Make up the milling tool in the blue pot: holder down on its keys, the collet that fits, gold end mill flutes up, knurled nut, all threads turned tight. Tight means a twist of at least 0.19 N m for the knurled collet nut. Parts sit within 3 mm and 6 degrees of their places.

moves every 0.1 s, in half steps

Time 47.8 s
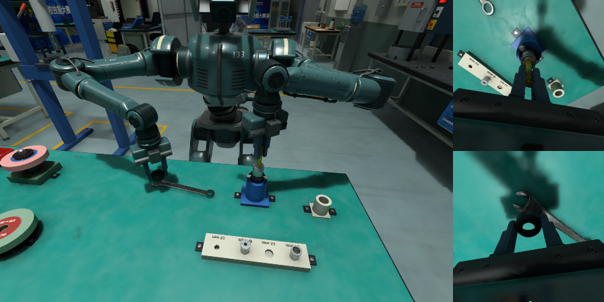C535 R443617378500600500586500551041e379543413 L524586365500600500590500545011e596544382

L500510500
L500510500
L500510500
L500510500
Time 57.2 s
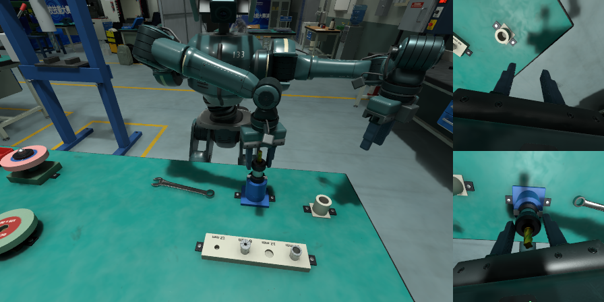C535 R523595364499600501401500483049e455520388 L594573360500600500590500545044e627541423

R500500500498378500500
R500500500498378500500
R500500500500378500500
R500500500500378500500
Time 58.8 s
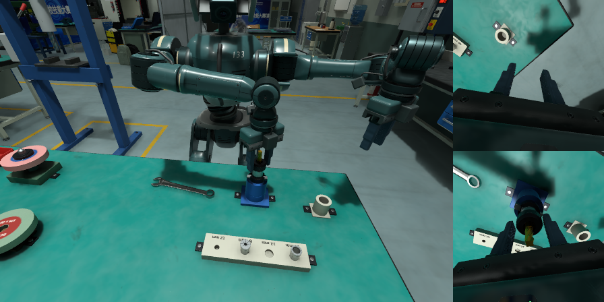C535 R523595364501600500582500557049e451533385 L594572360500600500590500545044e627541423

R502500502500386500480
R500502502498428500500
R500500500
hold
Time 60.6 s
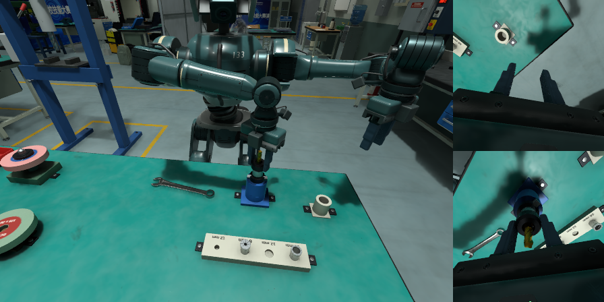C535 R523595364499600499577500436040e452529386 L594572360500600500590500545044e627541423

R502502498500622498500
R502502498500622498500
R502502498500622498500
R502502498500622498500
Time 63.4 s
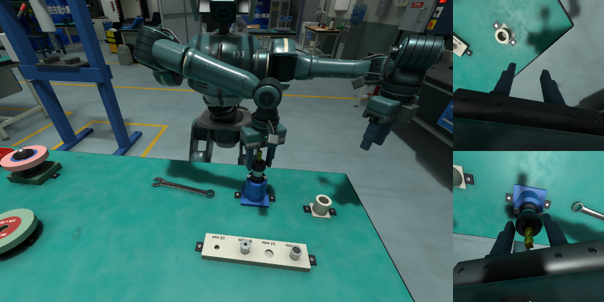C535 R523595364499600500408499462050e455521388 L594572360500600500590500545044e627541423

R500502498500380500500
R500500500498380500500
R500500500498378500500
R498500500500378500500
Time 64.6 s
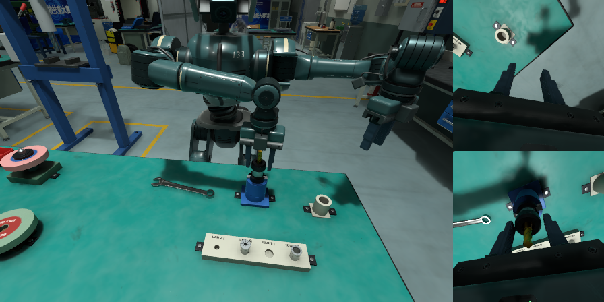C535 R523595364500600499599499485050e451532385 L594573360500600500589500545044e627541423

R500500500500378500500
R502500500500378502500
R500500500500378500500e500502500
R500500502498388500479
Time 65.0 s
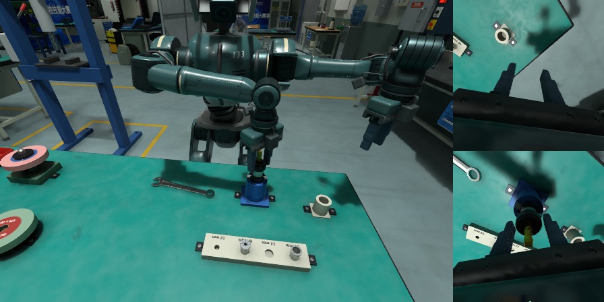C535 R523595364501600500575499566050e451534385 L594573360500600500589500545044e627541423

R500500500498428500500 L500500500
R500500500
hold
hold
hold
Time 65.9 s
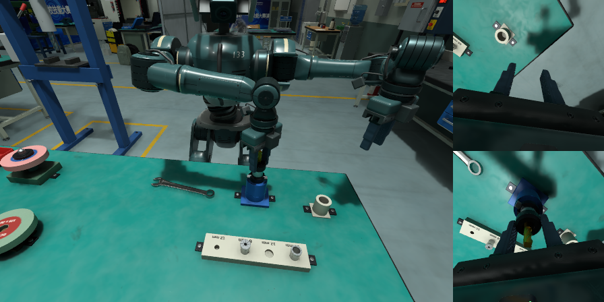C535 R523595364501600500582499557041e451533385 L594573360500600500589500545044e627541423

R500502500502622500500
R500502500502622500500
R500502500502622500500
R500502500502622498500
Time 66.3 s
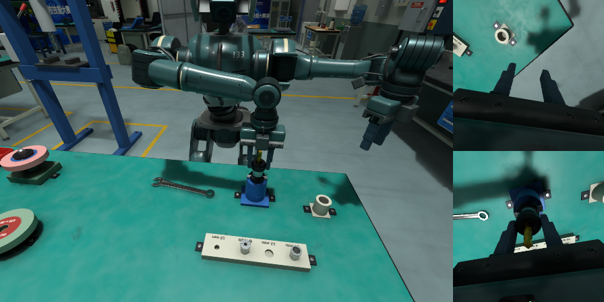C535 R523595364499600499597500474041e452531385 L594573360500600500590500545044e627541423

R500502500500622498500
R502502500500622498500
R502502500500622498500e504482504
R502502500500622498500
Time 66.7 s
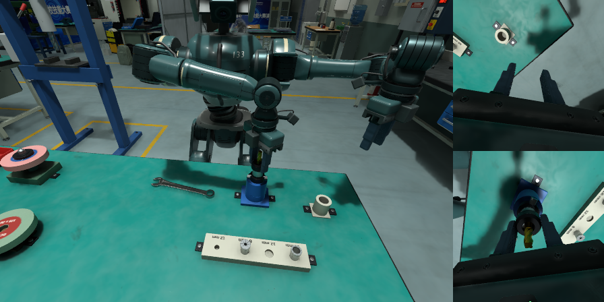C535 R523595364499600499552500415041e453529386 L594573360500600500590500545044e627541423

R502502498500622498500
R502502498500622498500
R502502498500622498500
R502502498500622500500
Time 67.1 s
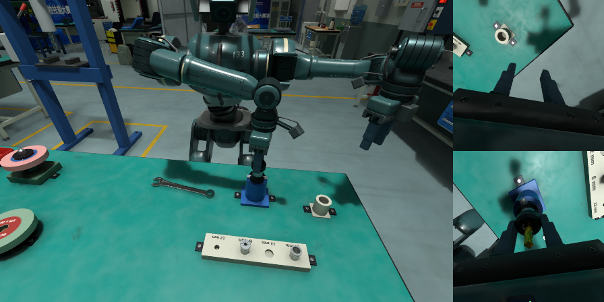C535 R523595365499600500468500405041e453526387 L594572360500600500590500545044e627541423

R502502498500622500500
R502502498500622500500e508478508
R502502498498622500500
R502502498500622500500
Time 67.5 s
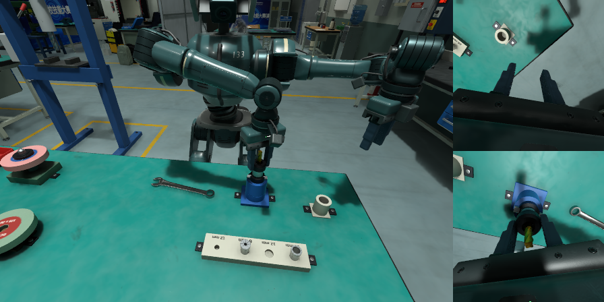C535 R523595365499600501404499473041e455522388 L594573360500600500589500545044e628541423

R502502498500622500500
R500504498500622500500
R500504498500622500500
R500504498500622500500
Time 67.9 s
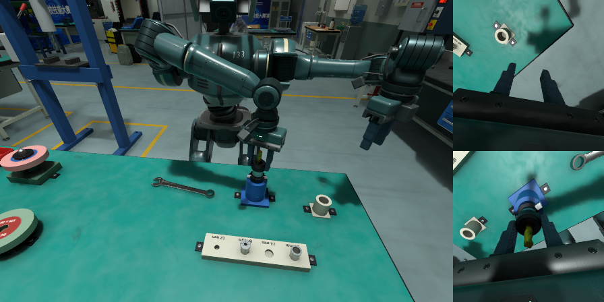C535 R523595365500600501417499556041e457518390 L594573360500600500589500545044e628541423

R500504498500622500500
R500504498500620500500
R500504498500612500510e516472516
R500504498500572500508
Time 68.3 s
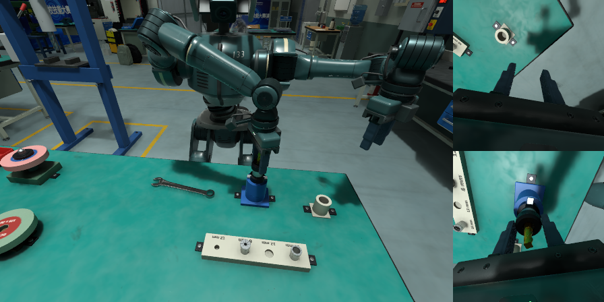C535 R523596364500600501484500599048e460513392 L594572360500600500590500545044e628541423

R498502500500520500500
R500500502500456500500
R500500500500406500500
R500500498500384500500
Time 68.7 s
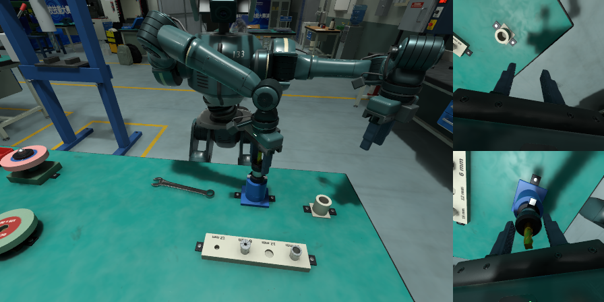C535 R523596364500600501448499585049e459514392 L594573360500600500590500545044e628541423

R498500498500380500500
R498498500498378500500
R500500500498378500500
R500500500500378500500
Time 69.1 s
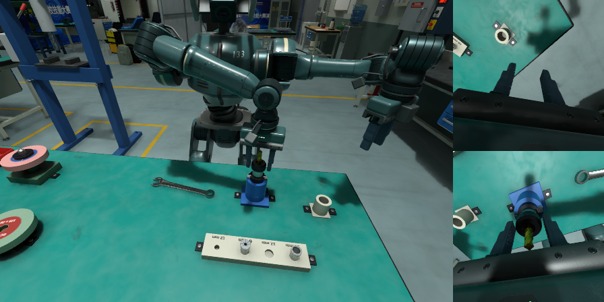C535 R523596364499600500404499526049e456519389 L594573360500600500590500545044e628540423

R500500500500378500500
R500500500500378500500
R500500500498380500500
R500500500498380500500
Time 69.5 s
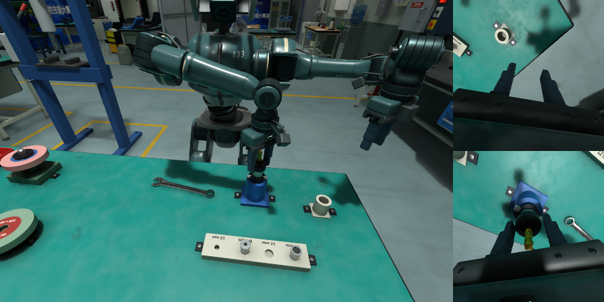C535 R523596364499600500424499435049e455523387 L594573360500600500589500545044e628540423

R500500500500378500500
R500500500500378500500
R500500498500378500500
R500500500498378500500
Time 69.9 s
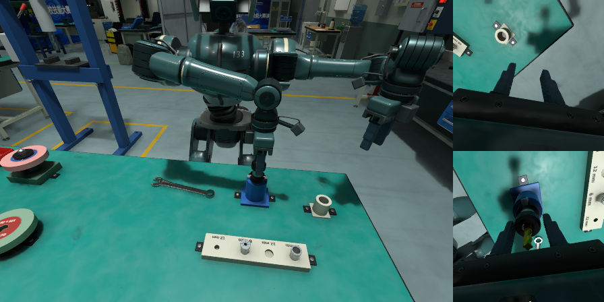C535 R523596364499600499501499400049e453527386 L594573360500600500589500545044e628540423

R500500500498380500500
R500500500500380500500
R500500498500378500500
R500500498498378500500e498506498
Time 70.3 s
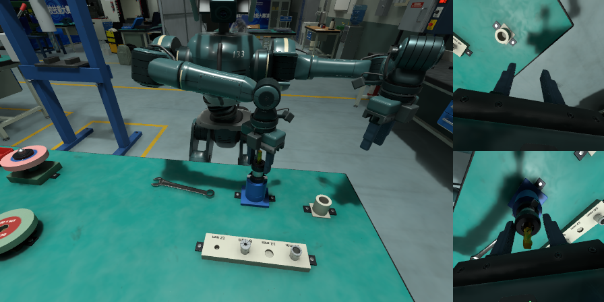C535 R523596364500600499577499436049e452531385 L594573360500600500589500545044e628540423

R500500500498378500500
R500500500498378502500
R500500500500378502500
R500500500500378500500
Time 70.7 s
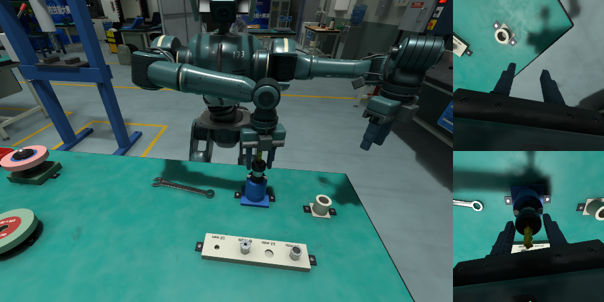C535 R523596364500600499600500507049e451532385 L594573360500600500589500545044e628541423

R500500500500380500500
R500500500498380500500
R502500502498386500480
R500500502500426500500
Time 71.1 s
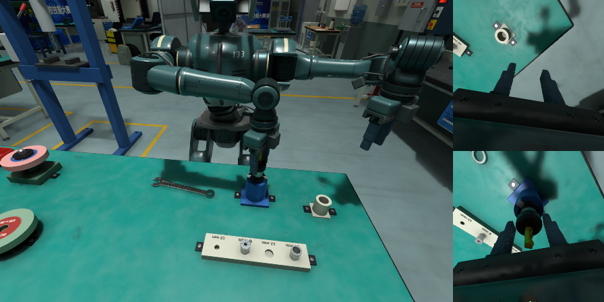C535 R523596364501600500561500579049e451535385 L594573360500600500589500545044e628541423

hold
hold
hold
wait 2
R500500498500550500500
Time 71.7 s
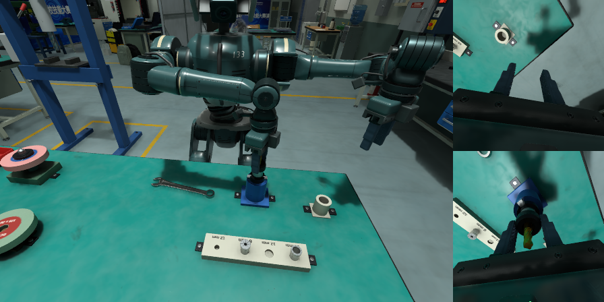C535 R523596364501600500551499586041e451535385 L594573360500600500590500545044e628541423

R500500498500598500500
R500500498500620500500
R500500498500622500500
R500500498502622500500e504480504
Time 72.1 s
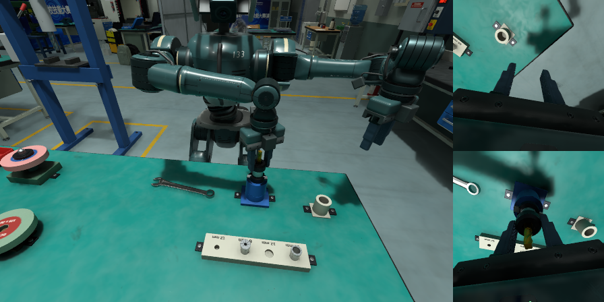C535 R523596364500600499596500527041e451534385 L594573360500600500590500545044e627541423

R500500498502622500500
R500500500500622500500
R500500500500622498500
R500500500500622498500
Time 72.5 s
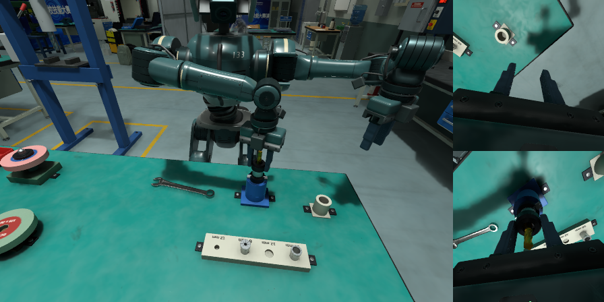C535 R523596364500600499583500444041e452530385 L594573360500600500589500545044e627541423

R500500498500622498500
R502500498500622500500
R502500498500622500500
R502500498500622498500
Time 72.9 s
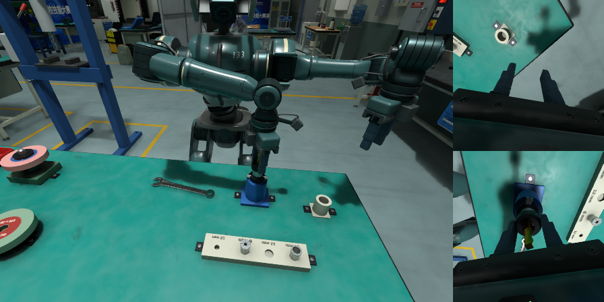C535 R523596364499600500511500401041e453528386 L594573360500600500589500545044e627541423

R502502498500622498500
R502502498500622500500
R502502498500622500500
R502502498500620500500e506476508
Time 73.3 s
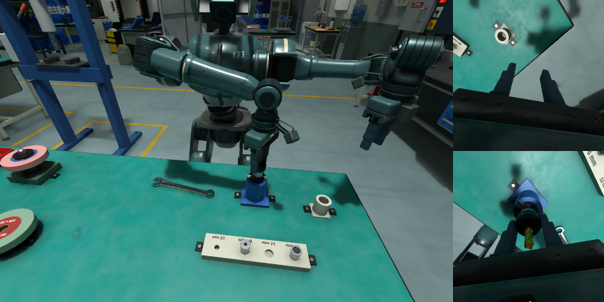C535 R523596364498600500431499428041e454525387 L594573360500600500590500545044e627541423

R500502498500622498500
R502502498500622500500
R502502498500622500500
R502502498500622500500
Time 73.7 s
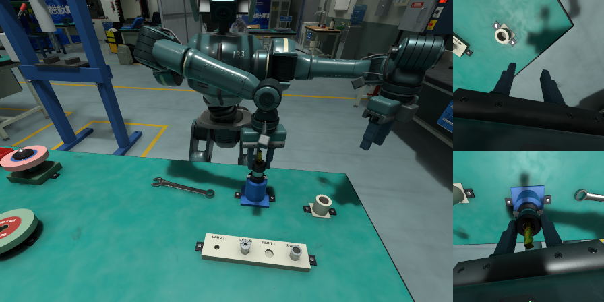C535 R523596364499600501400499495041e456520388 L594573360500600500590500545044e628541423

R500502500500622500500
R500502500500622500500
R500502498500622500500
R500502498500622500500
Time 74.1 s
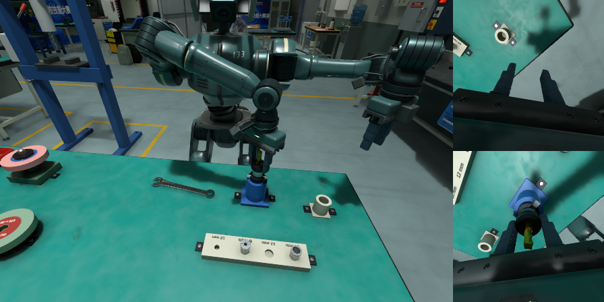C535 R523596364500600501440499580041e458516390 L594573360500600500589500545044e628541423

R500502500500612500510
R500502500500572500509
R500502500500520500500
R500500500500456500500
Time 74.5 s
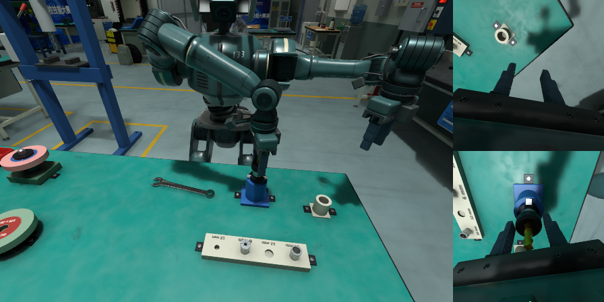C535 R523596364501600501488500599050e459513392 L594573360500600500589500545044e628541423

R500500500500406500500
R498500500500382500500
R500500500498378500500
R500500500498378500500
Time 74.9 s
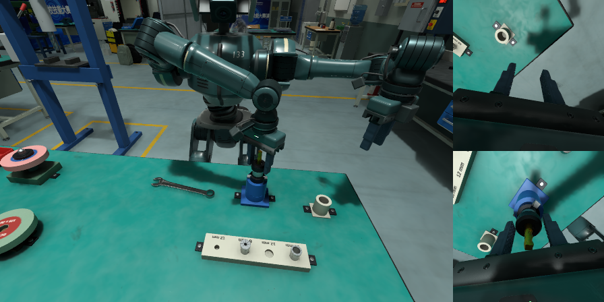C535 R523596364500600501423499564050e457517390 L594573360500600500590500545044e628541423

R500500500500380500500
R500500500500380500500
R500500500498378500500
R500500500498378500500
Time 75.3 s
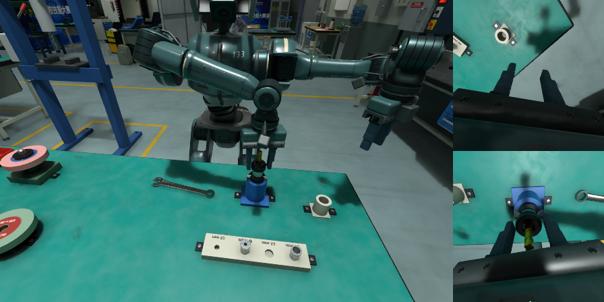C535 R523596364499600500401499483050e455522388 L594573360500600500590500545044e628541423

R500500498500378500500
R500500498500378500500e496512496
R500500498498380500500
R500500500498380500500
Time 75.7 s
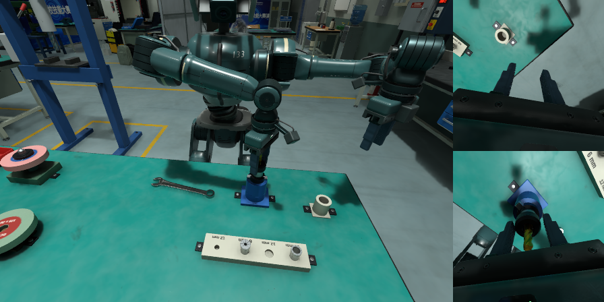C535 R523596364499600500440499420050e454525387 L594573360500600500590500545044e628541423

R500500500500378500500
R500500500500378500500
R500500500498378500500
R500500500498378500500
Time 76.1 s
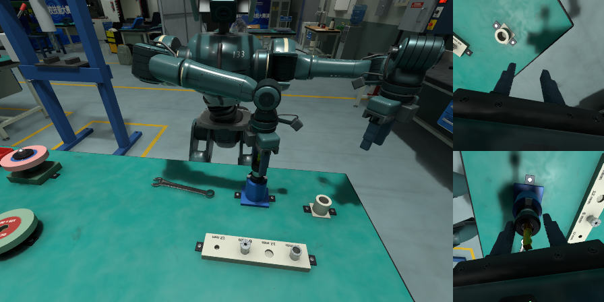C535 R523596364500600499533499406050e452529386 L594573360500600500590500545044e628541423

R500500500500378500500
R500500500500380502500
R500500500498380502500
R500500500498378500500
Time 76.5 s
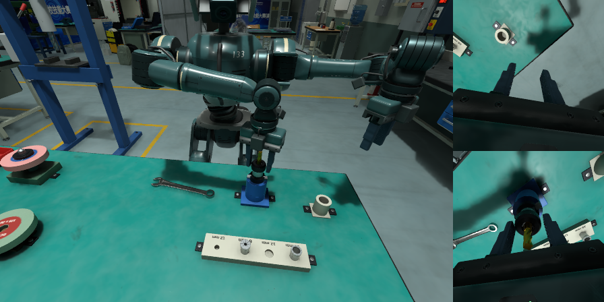C535 R523596364500600499593500464050e452532385 L594573360500600500589500545044e628541423

R500500500500378500500
R500500500500378500500
R500500500500378500500
R500500500498378500500
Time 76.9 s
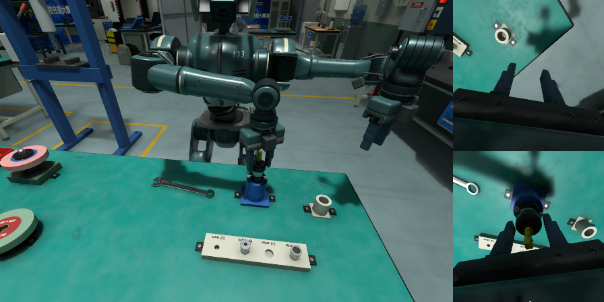C535 R523596364501600500588499548050e451534385 L594573360500600500589500545044e628541423

R500500500498388500480
R500500500500428500500
hold
hold
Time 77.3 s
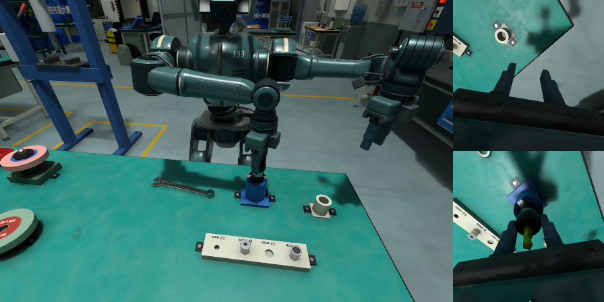C535 R523596364501600500551499586041e451536384 L594573360500600500589500545044e628541423

hold
R500500498500550500500
R500500498500598500500e502486502
R500500498500620500500
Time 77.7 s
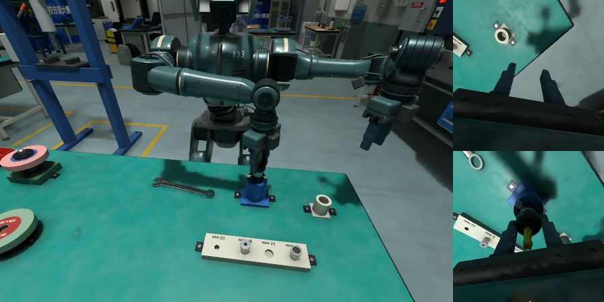C535 R523596364501600500576499565041e451535385 L594573360500600500590500545044e628541423

R500500500500620500500
R500500500500622500500
R500500500502622498500
R500500500502622498500
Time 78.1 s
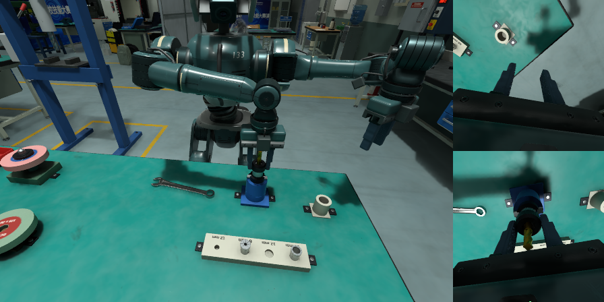C535 R523596364500600499599500484041e452532385 L594573360500600500589500545044e627541423

R500500500500622498500
R502502500500622498500
R502502500500622498500e504482504
R502502498500622498500
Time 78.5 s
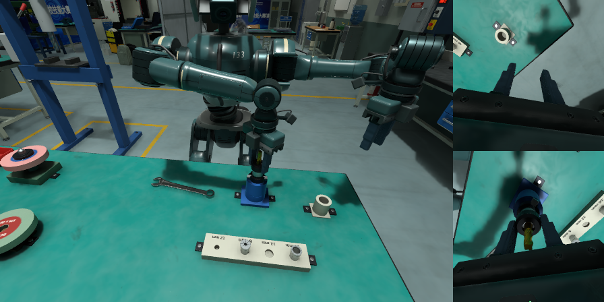C535 R523596364499600499561500421041e453530386 L594573360500600500590500545044e627541423

R502502498500622498500
R502502498500622498500
R502502498500622498500
R502502498500622500500
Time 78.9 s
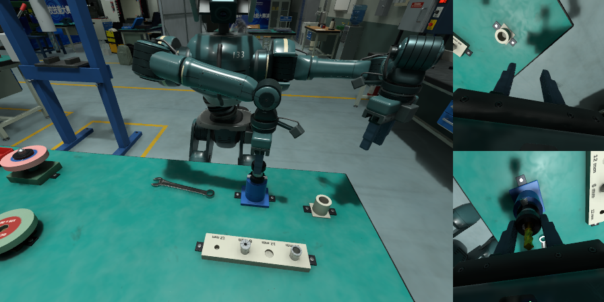C535 R523596365499600500468500405041e453527386 L594572360500600500590500545044e627541423

R502502498500622500500
R502502498500620500500
R502502498498620500500e508476508
R502502498500622500500
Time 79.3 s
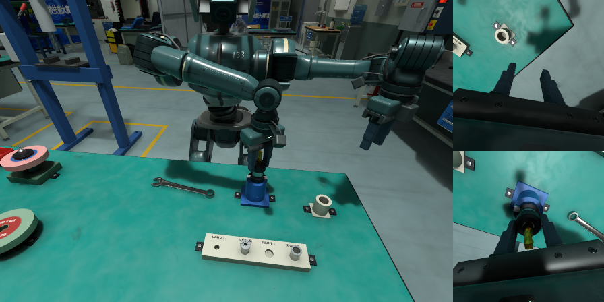C535 R523596365499600501407499463041e455523388 L594572360500600500589500545044e627541423

R500502498500622500500
R500502498500622500500
R500502498500622500500
R500502498500622500500
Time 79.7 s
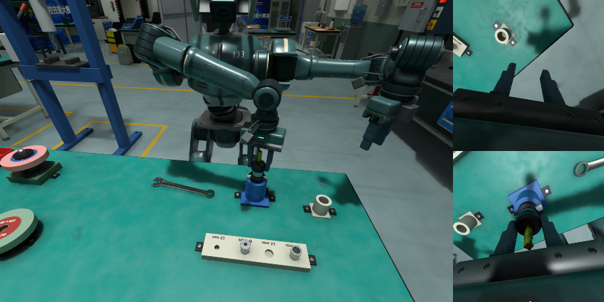C535 R523596365499600501407499537041e456519389 L594573360500600500589500545044e628541423

R500502498500622500500
R500502500500622500500
R500500500500482500500
hold
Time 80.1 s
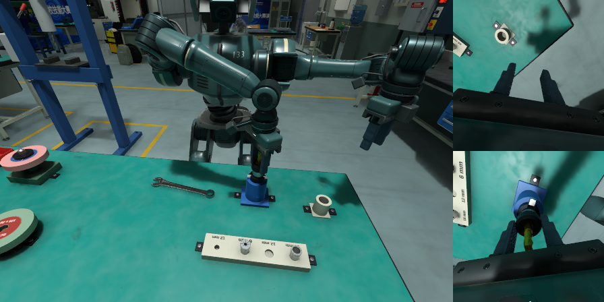C535 R523596364500600500460500592042e458516390 L594573360500600500589500545044e627541423

hold
hold
hold
R500500500500508500500
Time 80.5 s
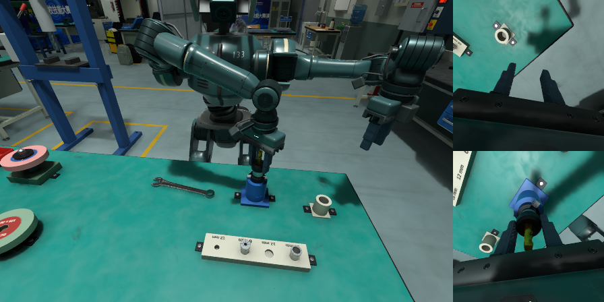C535 R523596364500600501433500574040e457517390 L594573360500600500589500545044e627541423

R500500500500520500500
R500500500500526500500
R500500500500528500500
R500500500500528500500
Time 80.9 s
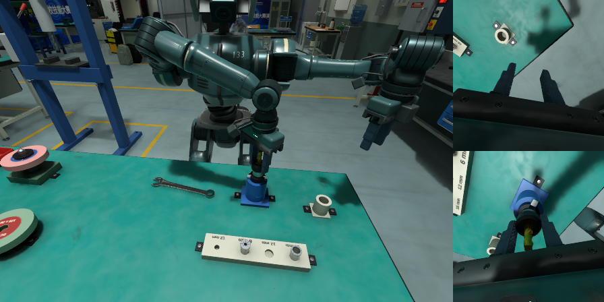C535 R523596364500600501446500584041e457516390 L594573360500600500589500545044e627541423

R500500500500532500500
R500500500500524500500
hold
hold
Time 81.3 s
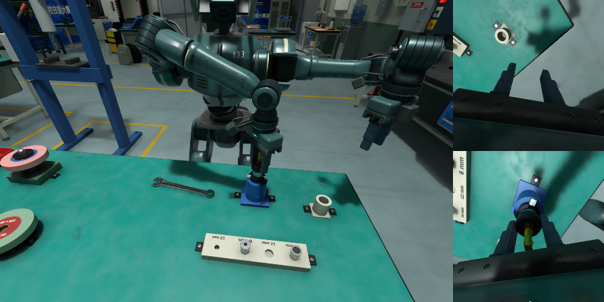C535 R523596364500600500455500589041e458516391 L594573360500600500589500545044e627541423

R500500500500504500525
hold
hold
hold
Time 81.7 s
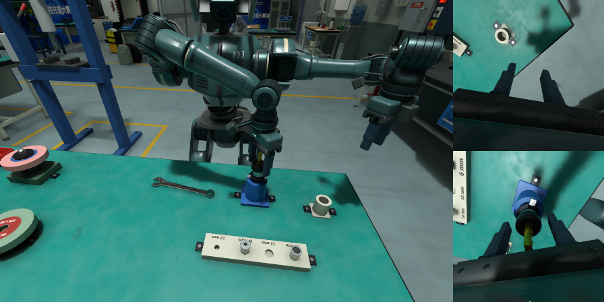C535 R523596364500600500457500590064e458516391 L594573360500600500590500545044e627541423

hold
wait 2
R500498500
R500496500
R500482500
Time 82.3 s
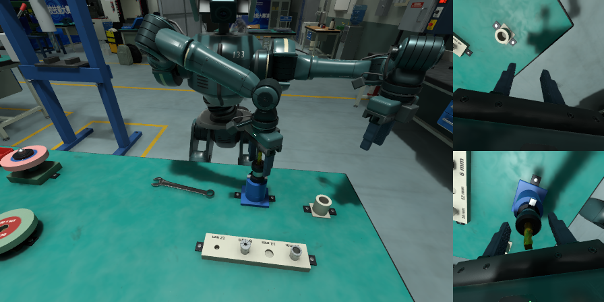C535 R523595364500600500457500590066e458515391 L594573360500600500589500545044e627541423

R500464500
R500436500
R496412500
R486400502
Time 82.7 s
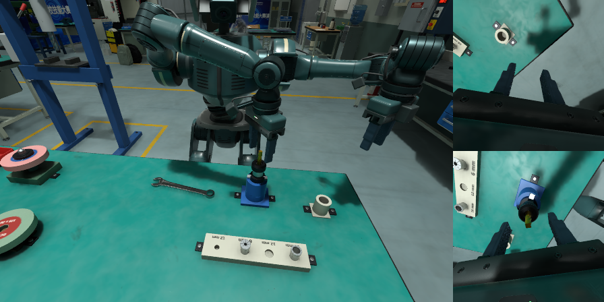C535 R522581364500600500457500590066e456510393 L594573360500600500589500545044e627541423

R468404508
R438430517
R410458523500500502500
R394480525
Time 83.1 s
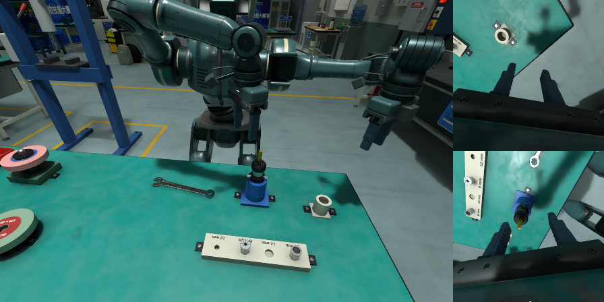C535 R508568368500600500457500590066e443500397 L594573360500600500590500545044e628541423

R394494525
R402500525
R416502521
R440500515
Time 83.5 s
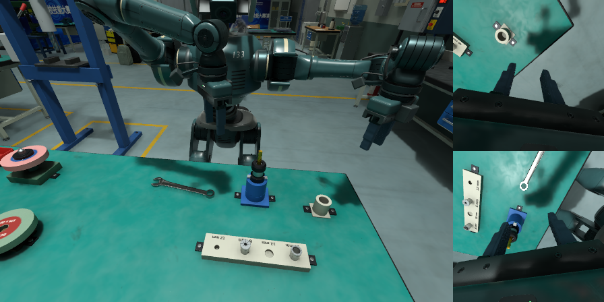C535 R490567373500600500457500590066e424497401 L594573360500600500589500545044e628541423

R464502510
R484500504
hold
R498500500
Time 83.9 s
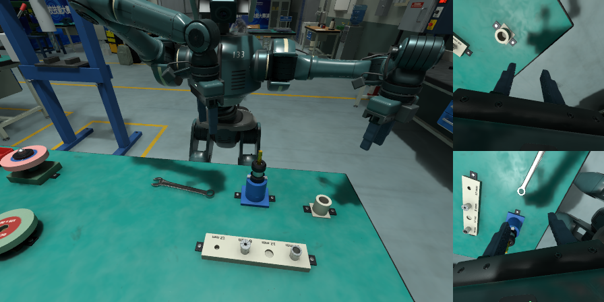C535 R486567374500600501457499590066e419496403 L594573360500600500589500545044e628541423

hold
R500500500
hold
hold
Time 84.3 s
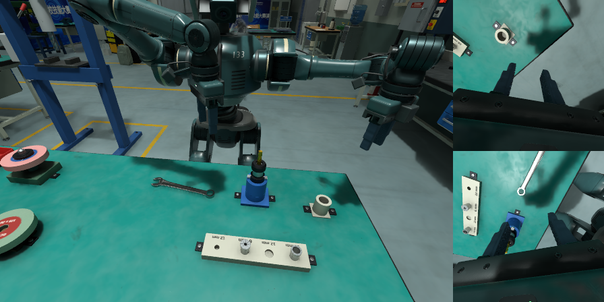C535 R486567374500600501457499590066e419496403 L594573360500600500589500545044e627541423

hold
hold
hold
hold
